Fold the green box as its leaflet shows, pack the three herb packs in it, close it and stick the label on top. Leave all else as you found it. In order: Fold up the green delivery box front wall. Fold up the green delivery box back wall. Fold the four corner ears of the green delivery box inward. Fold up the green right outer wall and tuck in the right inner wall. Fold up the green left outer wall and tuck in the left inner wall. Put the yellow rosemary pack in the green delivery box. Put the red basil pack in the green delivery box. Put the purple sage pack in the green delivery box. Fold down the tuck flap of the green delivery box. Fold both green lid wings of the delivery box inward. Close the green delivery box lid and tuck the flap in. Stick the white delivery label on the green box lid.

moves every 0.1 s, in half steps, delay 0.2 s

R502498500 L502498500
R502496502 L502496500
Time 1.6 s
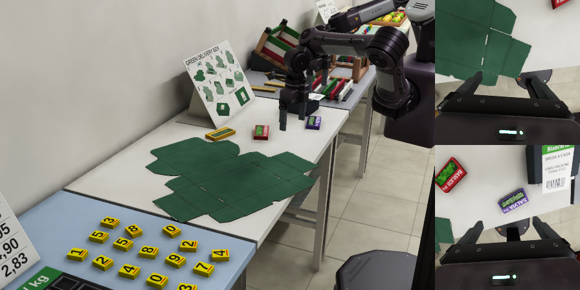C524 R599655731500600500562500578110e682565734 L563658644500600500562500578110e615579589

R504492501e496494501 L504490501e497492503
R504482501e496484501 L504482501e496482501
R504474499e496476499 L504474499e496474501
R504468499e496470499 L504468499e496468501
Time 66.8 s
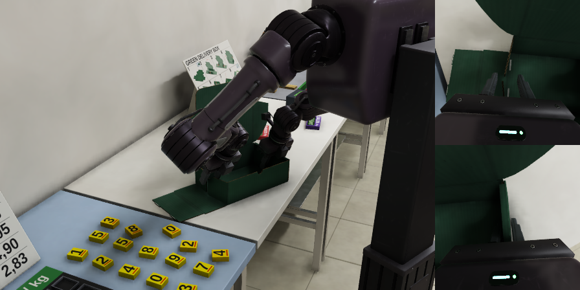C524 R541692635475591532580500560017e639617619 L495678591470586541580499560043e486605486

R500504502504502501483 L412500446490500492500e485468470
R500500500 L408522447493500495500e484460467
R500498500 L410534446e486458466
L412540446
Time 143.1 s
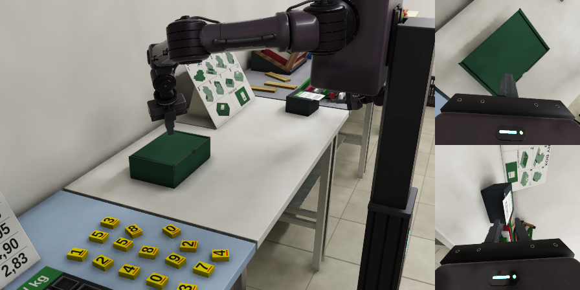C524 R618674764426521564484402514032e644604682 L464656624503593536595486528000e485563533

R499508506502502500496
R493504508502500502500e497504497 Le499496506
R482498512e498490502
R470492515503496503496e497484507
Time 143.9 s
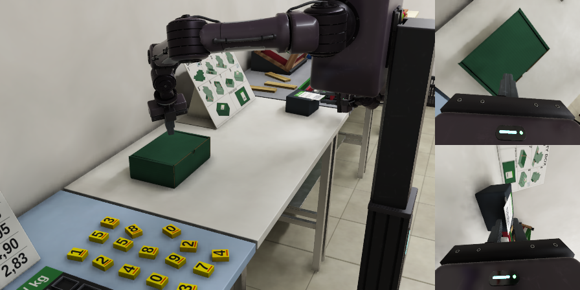C524 R611676770426517565487401511024e640609680 L464657624503593536595486528000e485562533

Re516496490
R500498498500500500496e516494490
R500498498e516496490
R500498498500500500496e516496490
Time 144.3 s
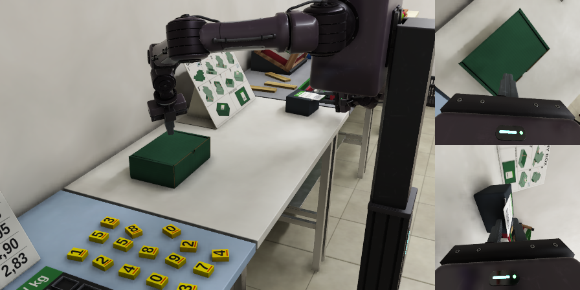C524 R611676770426517565487402511024e639609681 L464656624503593536595486528000e485562533

Re516496490
R501496496500500500496e517494492
R501496496500500500496e516496490
Re516498490
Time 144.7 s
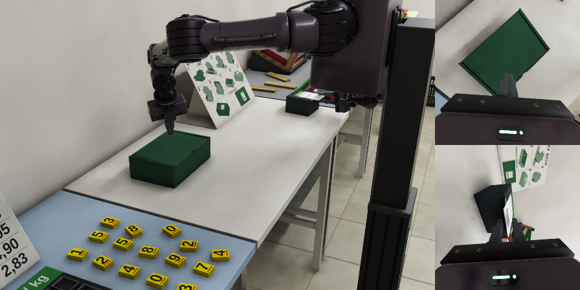C524 R610676770426518565487402512020e639609680 L464657624503593536595486528000e485562533

R500498498502500500496e517496492
R500498498502500500496e517494492
Re517496492
R500498498500500500497e516494490
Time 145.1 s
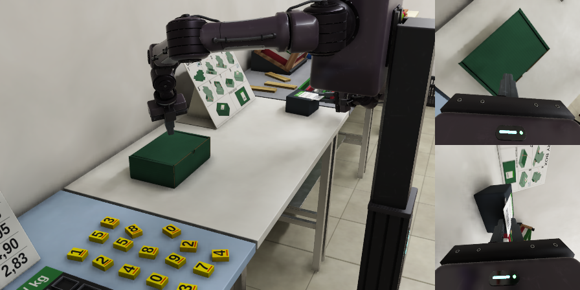C524 R611676770426518565486402511012e639609680 L464657624503593536595486528000e485562533

Re516496490
R500496498500500502497e516494490
Re517496492
R500500498500500500497e516496490
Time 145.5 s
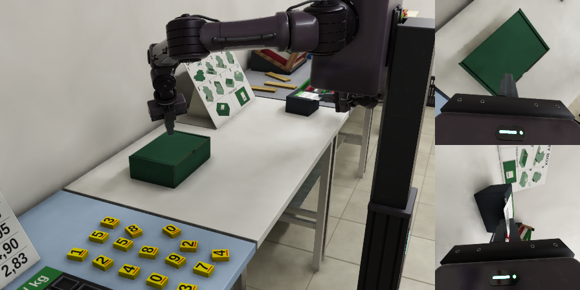C524 R611676770426518565486402511002e639609680 L464657624503593536595486528000e485562533

Re516496490
Re516496490
Re516496490
Re517496492
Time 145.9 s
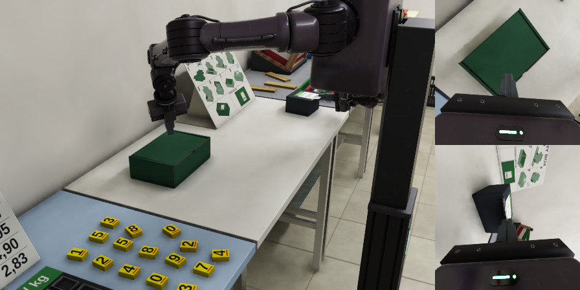C524 R611675770426516565487401510000e639609680 L464656624503593536595486528000e485562534

Re517496492
Re517496492
hold
hold
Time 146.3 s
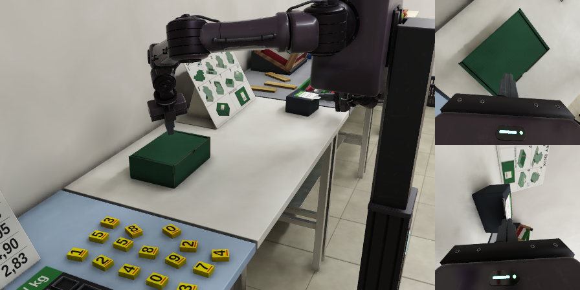C524 R611675770426516565487401510000e639609680 L464657624503593536595486528000e485562534

R503504497
R508498498495502497500
R507486496
R505466495498500500500
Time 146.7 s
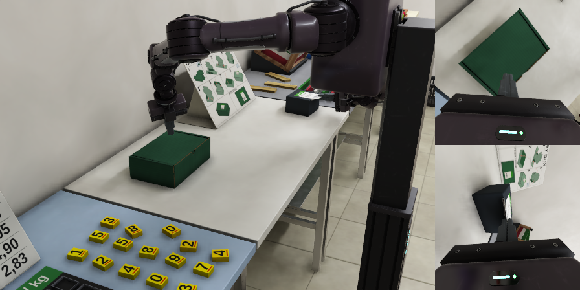C524 R611675770426517565487401510000e639607683 L464657624503593536595486528000e485562533

R505452495500500502500
R508450492e515430540
R501452487e524434527
R485456479e518438525
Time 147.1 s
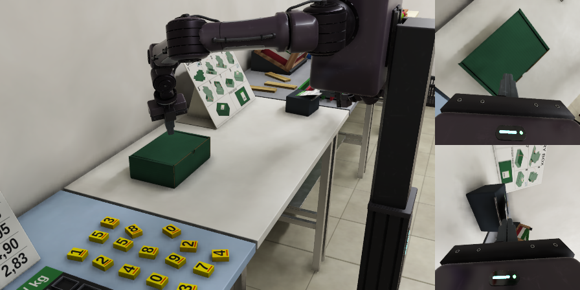C524 R612668770426518565486402511000e640593694 L464656624503593536595486528000e485562533

R465470463e509442523
R444482443500498500500e500450520
R431488427500496500500e497462515
R423494421
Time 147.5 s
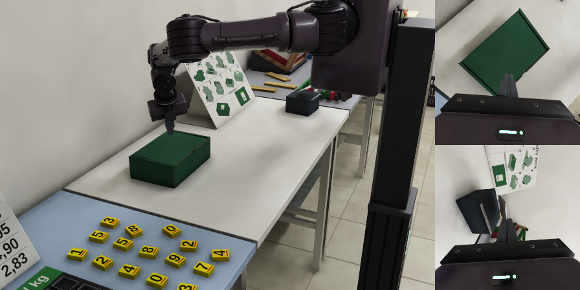C524 R606660764426518565486402511000e642579699 L464657624503593536595486528000e485562533

R421498419
R421498419500498502500
R421498419500496502500
R421498419
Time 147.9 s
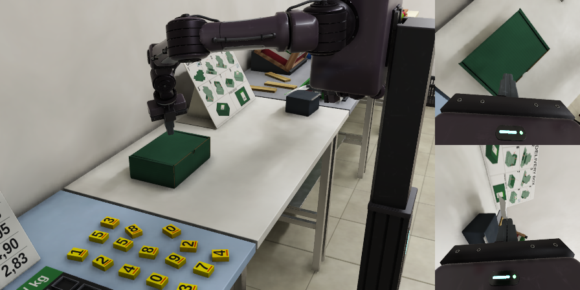C524 R589659747425518564486402511000e641575701 L464657624503593536595486528000e485562533

R423496421
R421496421500496500500
R421498421
R421498419e497540486
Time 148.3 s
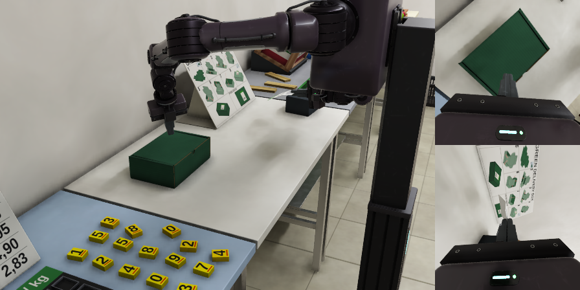C524 R571659730424517563487401511000e640579701 L464657624503593536595486528000e485562533

R421496419500498500500e503548479
R423496421500496500500e504556472
R423496421e504562464
R423496421e500570455
